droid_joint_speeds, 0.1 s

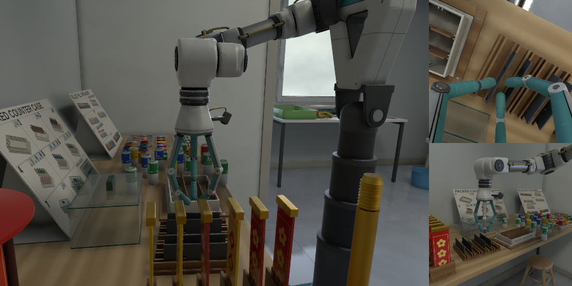R joints 71 8 -94 94 71 -85 7, 500 121 88, -1 -1 -100, 17 98 -1, 18, tips 0 -15 200, 13 8 199, -13 8 200. Torso joints 427. Base. Camera 618 742 349, -25 -95 -21, -97 25 2

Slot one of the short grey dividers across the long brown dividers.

[0.00, -0.02, 0.00, -0.02, 0.00, 0.00, -0.01, 0.90, 0.000, 0.000, 0.000, 0.000, 0.000, 0.000, 0.000, 0.000, 0.000, 0.000, 0.000, 0.000, 0.00]
